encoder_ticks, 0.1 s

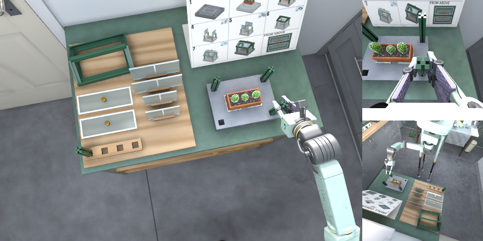R joints 91 82 -68 110 -98 69 10, 750 -275 121, 71 9 -70, 12 -99 0, 19. Torso joints 589. Base. Camera 519 84 1035, 22 -2 -98, -8 -100 1
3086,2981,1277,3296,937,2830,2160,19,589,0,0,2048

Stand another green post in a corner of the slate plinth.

3084,2981,1271,3297,932,2830,2161,10,589,0,0,2048
